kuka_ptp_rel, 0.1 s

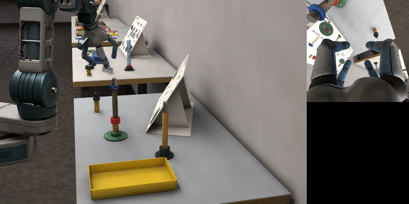R joints 41 -95 7 97 11 50 -39, 496 238 307, 35 28 -89, 6 95 32, 68, tips 0 -43 157, 44 0 157, 0 43 157, -43 0 157. Torso joints 547. Base. Camera 107 -1155 642, 38 86 -35, 91 -40 1

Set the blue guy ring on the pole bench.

PTP_REL {A1 2.46, A2 0.81, A3 -1.81, A4 2.01, A5 -2.31, A6 0.33, A7 -1.19}
GRIP(67.8)
